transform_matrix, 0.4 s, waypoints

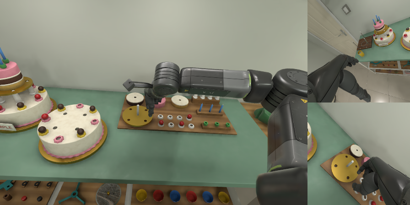R 516 -326 93, 0 0 -100, 93 -38 0, 17, tips 15 24 125, 15 70 126, 6 43 74, -10 40 66, -22 39 59. L 462 372 356, 0 0 -100, -100 0 0, 96, tips 15 12 123, 21 -106 124, 4 -106 125, -13 -107 122, -28 -104 102. Base. Head -35 30. Camera 140 -51 475, 63 -50 -59, -57 -82 8
right matrix: 0.377 0.926 0.004 0.516 0.926 -0.377 0.000 -0.326 0.002 0.003 -1.000 0.093; gripper: 0.017; thumb: 0.015 0.024 0.125; index: 0.015 0.070 0.126; middle: 0.006 0.043 0.074; ring: -0.010 0.040 0.066; little: -0.022 0.039 0.059
left matrix: 0.000 -1.000 -0.002 0.462 -1.000 0.000 -0.002 0.372 0.002 0.002 -1.000 0.356; gripper: 0.096; thumb: 0.015 0.012 0.123; index: 0.021 -0.106 0.124; middle: 0.004 -0.106 0.125; ring: -0.013 -0.107 0.122; little: -0.028 -0.104 0.102
base: 0.000 0.000 0.000
head: -0.608 0.519

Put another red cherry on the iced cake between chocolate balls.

right matrix: 0.409 0.913 0.003 0.487 0.913 -0.409 0.000 -0.376 0.002 0.003 -1.000 0.057; index: 0.015 0.069 0.126; little: -0.021 0.039 0.059
left matrix: 0.000 -1.000 -0.002 0.461 -1.000 0.000 -0.002 0.371 0.002 0.002 -1.000 0.356
